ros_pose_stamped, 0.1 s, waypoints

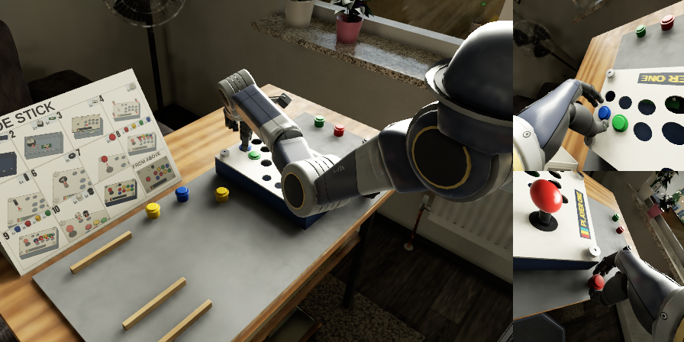R 305 -153 31, 0 0 -100, 83 -56 0, 26, tips 15 26 124, 23 68 125, 6 68 125, -10 40 66, -22 39 60. L 608 -30 85, 1 0 -100, -68 73 0, 35, tips 14 -21 124, 24 -72 126, 6 -72 125, -10 -40 62, -22 -40 56. Base. Camera -35 630 715, 53 -58 -62, -73 -68 2
right_pose: {position: {x: 0.3047, y: -0.1535, z: 0.0308}, orientation: {x: 0.882, y: 0.470, z: 0.000, w: 0.002}}
right_gripper: {position: 0.0265}
right_thumb: {thumb_x: 0.0152, thumb_y: 0.0262, thumb_z: 0.1242}
right_index: {index_x: 0.0234, index_y: 0.0676, index_z: 0.1254}
right_middle: {middle_x: 0.0064, middle_y: 0.0679, middle_z: 0.1250}
right_ring: {ring_x: -0.0098, ring_y: 0.0402, ring_z: 0.0656}
right_little: {little_x: -0.0216, little_y: 0.0389, little_z: 0.0596}
left_pose: {position: {x: 0.6079, y: -0.0299, z: 0.0850}, orientation: {x: -0.366, y: 0.931, z: 0.000, w: 0.003}}
left_gripper: {position: 0.0355}
left_thumb: {thumb_x: 0.0145, thumb_y: -0.0212, thumb_z: 0.1242}
left_index: {index_x: 0.0240, index_y: -0.0716, index_z: 0.1256}
left_middle: {middle_x: 0.0058, middle_y: -0.0716, middle_z: 0.1254}
left_ring: {ring_x: -0.0103, ring_y: -0.0404, ring_z: 0.0622}
left_little: {little_x: -0.0216, little_y: -0.0395, little_z: 0.0561}
base: {forward: 0.0000, left: 0.0000, turn_left: 0.000}

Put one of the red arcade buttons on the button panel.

right_pose: {position: {x: 0.3051, y: -0.1536, z: 0.0298}, orientation: {x: 0.880, y: 0.475, z: -0.002, w: 0.002}}
right_gripper: {position: 0.0096}
right_thumb: {thumb_x: 0.0153, thumb_y: 0.0306, thumb_z: 0.1233}
right_index: {index_x: 0.0235, index_y: 0.0617, index_z: 0.1245}
right_middle: {middle_x: 0.0064, middle_y: 0.0629, middle_z: 0.1242}
right_ring: {ring_x: -0.0098, ring_y: 0.0393, ring_z: 0.0656}
right_little: {little_x: -0.0210, little_y: 0.0388, little_z: 0.0588}
left_pose: {position: {x: 0.6077, y: -0.0296, z: 0.0902}, orientation: {x: -0.365, y: 0.931, z: 0.001, w: 0.002}}
left_gripper: {position: 0.0166}
left_thumb: {thumb_x: 0.0155, thumb_y: -0.0297, thumb_z: 0.1242}
left_index: {index_x: 0.0240, index_y: -0.0632, index_z: 0.1256}
left_middle: {middle_x: 0.0064, middle_y: -0.0647, middle_z: 0.1249}
left_ring: {ring_x: -0.0104, ring_y: -0.0404, ring_z: 0.0649}
left_little: {little_x: -0.0210, little_y: -0.0389, little_z: 0.0597}
base: {forward: -0.0001, left: -0.0002, turn_left: -0.001}
